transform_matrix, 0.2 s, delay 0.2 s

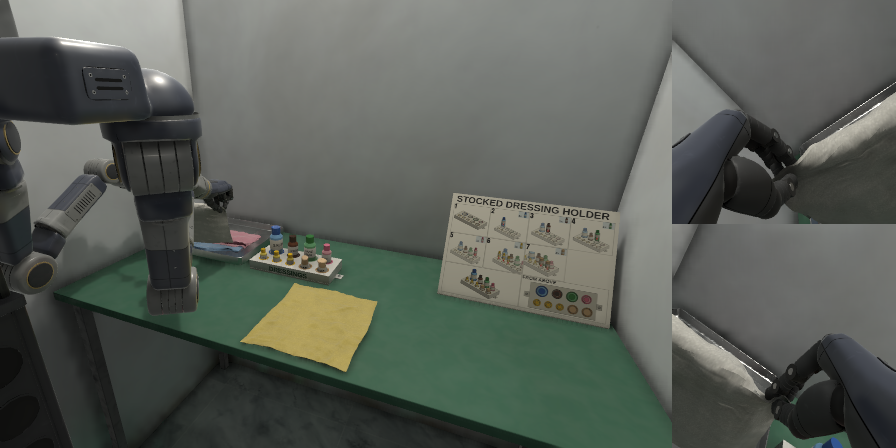R 546 49 185, 44 6 -90, 89 6 44, 0, tips 13 41 123, 25 49 125, 6 57 123, -10 43 56, -22 42 51. L 545 246 185, 45 0 -89, -89 1 -45, 0, tips 16 -41 122, 23 -56 124, 6 -55 124, -10 -43 56, -22 -42 51. Base. Camera -319 -621 541, 89 29 -36, 32 -95 3
right matrix: -0.083 0.895 0.439 0.546 0.996 0.061 0.064 0.049 0.031 0.442 -0.896 0.185; gripper: 0.000; thumb: 0.013 0.041 0.123; index: 0.025 0.049 0.125; middle: 0.006 0.057 0.123; ring: -0.010 0.043 0.056; little: -0.022 0.042 0.051
left matrix: -0.007 -0.894 0.448 0.545 -1.000 0.006 -0.003 0.246 0.000 -0.448 -0.894 0.185; gripper: 0.000; thumb: 0.016 -0.041 0.122; index: 0.023 -0.056 0.124; middle: 0.006 -0.055 0.124; ring: -0.010 -0.043 0.056; little: -0.022 -0.042 0.051
base: 0.000 0.000 0.000

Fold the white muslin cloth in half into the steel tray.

right matrix: -0.085 0.858 0.506 0.623 0.996 0.057 0.071 0.045 0.033 0.510 -0.860 0.183; thumb: 0.016 0.050 0.120; index: 0.022 0.041 0.122; ring: -0.010 0.042 0.056
left matrix: -0.009 -0.859 0.512 0.621 -1.000 0.007 -0.006 0.242 0.002 -0.512 -0.859 0.183; thumb: 0.016 -0.046 0.120; index: 0.023 -0.053 0.123; middle: 0.006 -0.053 0.123; little: -0.021 -0.042 0.051
